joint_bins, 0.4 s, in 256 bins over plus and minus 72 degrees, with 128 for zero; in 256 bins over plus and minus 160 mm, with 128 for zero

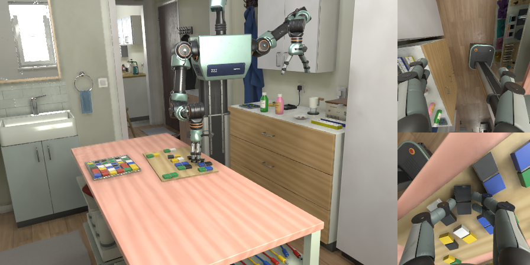R joints 6 9 99 10 -105 31, 449 -286 27, 0 0 -100, 87 -49 0, 29, tips 0 -24 146, 12 22 147, -12 23 147. L joints 13 121 139 -60 77 -48, 314 327 392, 0 0 -100, 0 -100 0, 126, tips 0 75 145, 12 -74 147, -12 -74 147. Torso joints 820. Base. Camera 1909 -719 564, -92 28 -26, 30 95 -4

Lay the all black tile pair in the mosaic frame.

128 128 128 128 128 128 24 128 130 127 128 126 127 128 127 128 128 128 128 128 128 128 255 128 128 128 128 128 128 128 128 128 128 128 128 128
